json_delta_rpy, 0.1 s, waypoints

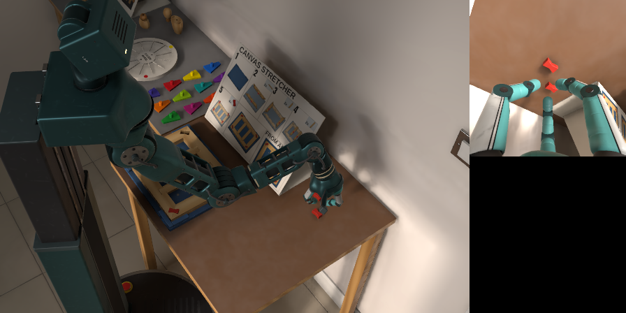R 588 129 67, 4 21 -98, -71 69 12, 30, tips 0 -23 152, 21 12 153, -20 12 153. Base. Camera 244 -859 1457, 5 64 -76, 100 -8 0

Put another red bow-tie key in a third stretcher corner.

{"arm": {"position": {"x": -4.5, "y": -15.8, "z": -5.4}, "rotation": {"roll": -9.5, "pitch": 2.5, "yaw": -8.7}, "grip": 0.21, "index": {"index_x": -0.2, "index_y": 0.5, "index_z": 0.0}, "middle": {"middle_x": 0.2, "middle_y": 0.5, "middle_z": 0.0}}}
